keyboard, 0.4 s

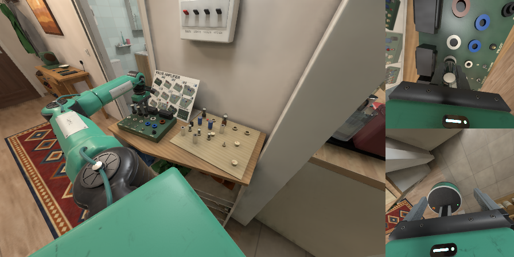R 508 316 73, 0 100 0, 62 0 -79, 110. L -313 454 726, 1 100 0, -43 0 -90, 28. Base. Head 52 40. Camera 567, 0 64 76, 100 0 0

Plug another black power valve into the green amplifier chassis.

L> d1 f14 s1 x28
